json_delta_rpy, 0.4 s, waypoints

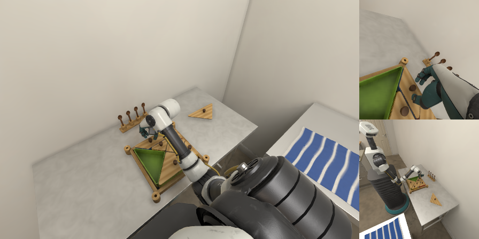R 478 -225 957, -3 1 -100, 89 45 -2, 32, tips 15 23 124, 24 70 125, 6 70 125, -10 41 62, -22 40 55. Base. Head -40 46. Camera 55 -54 1530, 53 -45 -72, -64 -77 0

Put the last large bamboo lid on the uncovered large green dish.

{"arm": {"position": {"x": 2.0, "y": -159.5, "z": 5.2}, "rotation": {"roll": -0.7, "pitch": -0.5, "yaw": -24.2}, "grip": 0.36, "thumb": {"thumb_x": 0.3, "thumb_y": -1.3, "thumb_z": 0.8}, "index": {"index_x": 0.0, "index_y": 1.5, "index_z": 0.7}, "middle": {"middle_x": 0.0, "middle_y": 1.6, "middle_z": 0.8}, "ring": {"ring_x": 0.0, "ring_y": 0.0, "ring_z": 3.6}, "little": {"little_x": 0.2, "little_y": -0.3, "little_z": 3.5}}, "base": {"forward": -0.1, "left": -0.1, "turn_left": 0.0}}
